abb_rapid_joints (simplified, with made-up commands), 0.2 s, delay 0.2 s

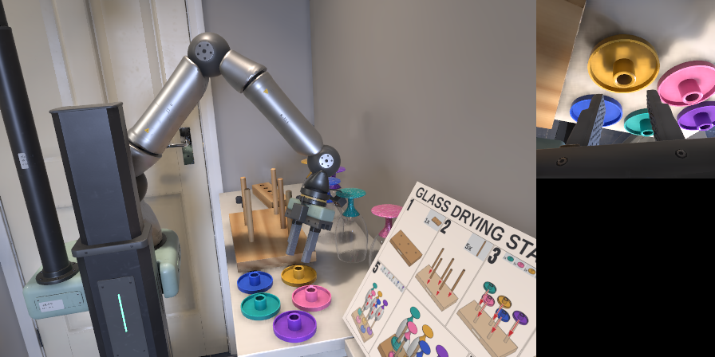R joints 91 35 -17 108 -9 56 -39, -132 -395 63, -20 37 -91, -88 -48 0, 42. Torso joints 480. Base. Camera -923 -211 489, 95 -15 -28, -18 -98 -8
MoveAbsJ [91.3,35.0,-17.3,108.1,-9.4,56.5,-39.3], v10, fine, tool0;
g_MoveTo 41.8;
Set_torso [480.1];
Set_base [0.0,0.0,0.0];

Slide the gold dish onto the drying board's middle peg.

MoveAbsJ [91.5,38.5,-16.9,108.4,-8.8,52.9,-38.9], v100, fine, tool0;
